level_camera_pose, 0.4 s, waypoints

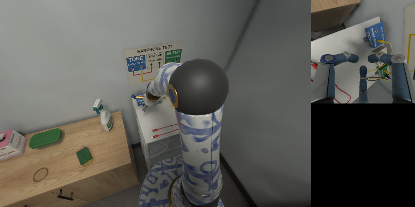R -40 576 521, -16 86 48, 53 -34 78, 25, tips 0 -20 132, 18 10 133, -18 10 133. Base. Head -9 48. Camera 692, 0 74 67, 100 0 0
R490644380484586548553466578025t500500500i500500500m500500500 B500500500 E500500

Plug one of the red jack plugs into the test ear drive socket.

R498650364474594522574505567025 E499500
